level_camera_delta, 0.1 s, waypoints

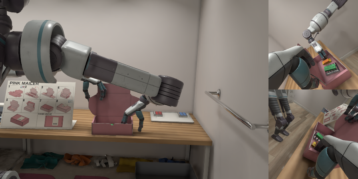R 13 503 1511, 9 100 -1, -99 9 7, 47, tips 22 24 153, 30 91 155, 6 91 155. L -223 341 1581, 19 98 3, -98 19 2, 49, tips 20 -22 153, 30 -92 154, 6 -91 154. Base. Camera 1329, 1 17 98, 100 -3 0

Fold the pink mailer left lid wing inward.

R499511500500501499508t500500500i501516501m500500500 L522502494496474499496t503495500i500501500m499498500 B500500500
